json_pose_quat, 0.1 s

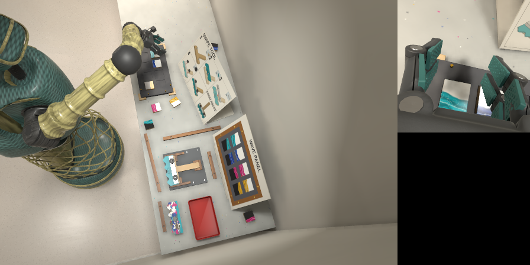R 688 266 82, 65 -3 -76, -5 -100 0, 70. Base. Camera 552 -790 1601, 14 30 -94, 97 -24 7
{"arm": {"position": [0.688, 0.266, 0.082], "rotation": [0.008, 0.937, -0.026, 0.348], "gripper": 0.070}, "base": [0.000, 0.000, 0.000]}

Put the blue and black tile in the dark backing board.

{"arm": {"position": [0.740, 0.270, 0.087], "rotation": [0.019, 0.934, -0.052, 0.352]}}
